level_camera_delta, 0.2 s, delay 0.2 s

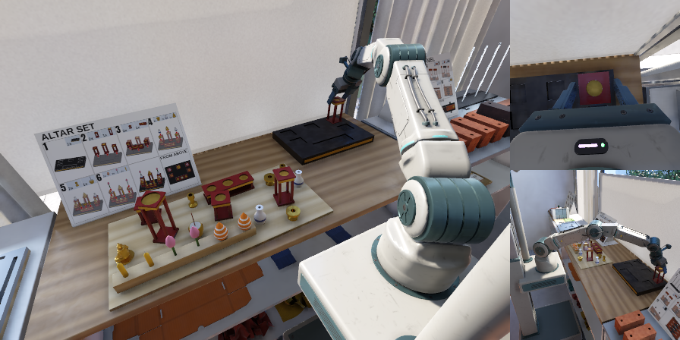R 346 451 1105, -20 88 44, 91 1 41, 70. Base. Camera 587, -4 60 80, 100 6 0

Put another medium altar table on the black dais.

R502488493500500500501 B500500500
